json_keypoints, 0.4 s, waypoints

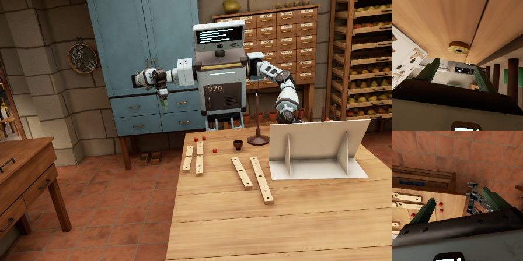R 313 -394 1027, 0 0 -100, -94 -34 0, 110. L 654 469 863, 12 80 -59, -98 17 3, 82. Base. Camera 2177 -84 1567, -93 -6 -36, -2 99 -11
{"right": {"points": [313.2, -394.2, 1147.1, 374.3, -371.9, 1027.1, 252.1, -416.3, 1027.1]}, "left": {"points": [639.5, 373.1, 933.8, 603.8, 477.5, 864.3, 704.1, 459.8, 860.9]}, "base": [0.0, 0.0, 0.000]}

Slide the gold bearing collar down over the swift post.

{"right": {"points": [313.2, -394.5, 1147.1, 374.2, -372.2, 1027.1, 252.0, -416.6, 1027.1]}, "left": {"points": [643.8, 388.5, 896.8, 607.5, 493.0, 827.8, 708.3, 478.1, 827.5]}, "base": [0.0, 0.2, 0.000]}
